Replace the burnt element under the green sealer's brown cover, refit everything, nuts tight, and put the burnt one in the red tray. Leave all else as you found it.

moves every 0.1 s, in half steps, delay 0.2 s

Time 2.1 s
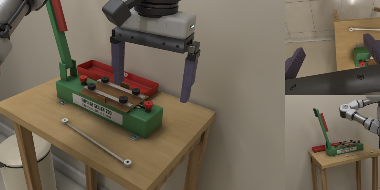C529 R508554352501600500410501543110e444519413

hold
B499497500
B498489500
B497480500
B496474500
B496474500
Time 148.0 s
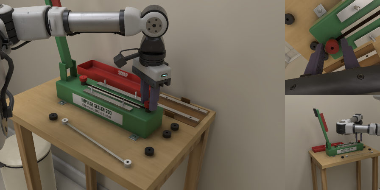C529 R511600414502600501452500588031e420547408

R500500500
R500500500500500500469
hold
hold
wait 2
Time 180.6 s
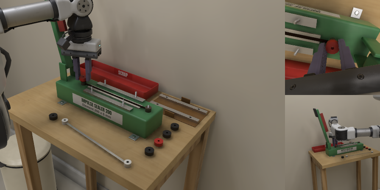C529 R460599450501600501400501506023e390550392

R500500500500400500500
R500500500500400500500
R500500500498398501500
R500500500498398501500e502502503
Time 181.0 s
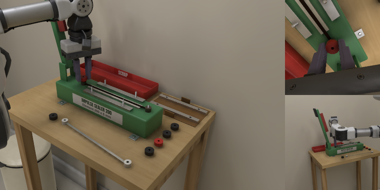C529 R460599450501600501424502435023e389551392

R500500500500398500500
R500500500500398500500
R500500500500398500500
R500500500500398500500
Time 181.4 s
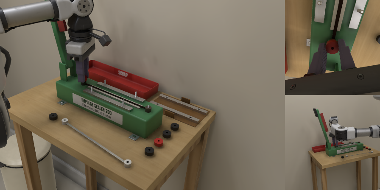C529 R460599450501600501481501402023e390550392

R500500500500398500500
R500500500500398500500e501504502
R500500500500400500500
R500500500500400500500
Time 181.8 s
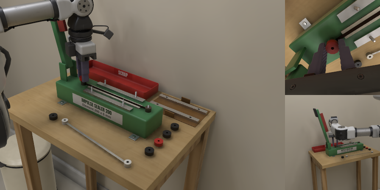C529 R460599450501600501563500422023e390550392

R500500500500398500500
R500500500500398500500
R500500500500398500500
R500500500500398500500e501504502
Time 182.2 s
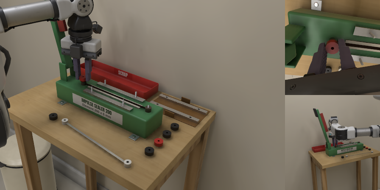C529 R460599450501600501599499487023e390550392

R500500500500422500500
R500500500500462500500
hold
hold
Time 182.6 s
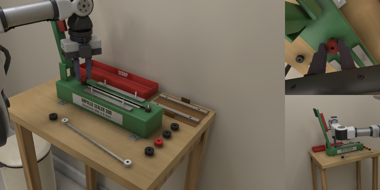C529 R460599450501600501587499550023e390550392

R500500500500500500510
R500500500500500500508
hold
hold
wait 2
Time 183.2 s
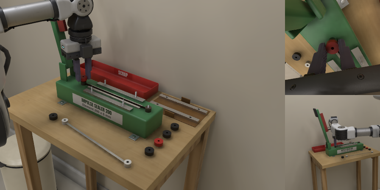C529 R460599450501600501582499558028e390550392

R500500500500508500500
R500500500500542500500
R500500500500580500500
R500500500500598500500
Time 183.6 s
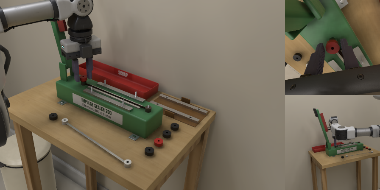C529 R460599450501600501585499552031e390550392

R500500500500602500500
R500500500500602500500e501506502
R500500500500602500500
R500500500500602500500
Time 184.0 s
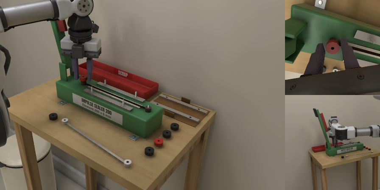C529 R460599450501600501598500482031e390549392

R500500500500600500500
R500500500500600500500
R500500500500602500500
R500500500500602500500
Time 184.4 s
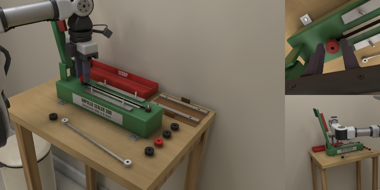C529 R460599450500600501566500425031e390550392

R500500500499602498500e498506501
R500500500499602498500
R500500500500600500500
R500500500500600500500
